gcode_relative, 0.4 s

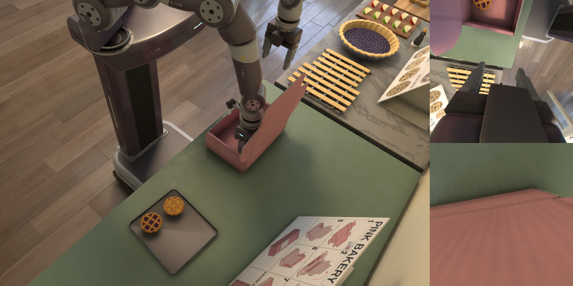R 471 -32 23, 10 0 -99, 1 -100 0, 48. L 383 190 202, -1 0 -100, -100 -1 1, 70. Base. Camera 734 -599 876, -34 48 -81, 76 65 7

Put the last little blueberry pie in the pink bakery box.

T1 G91 G1 X-0.5 Y-0.4 Z1.3 A0.0 B0.0 C0.0 S68.9
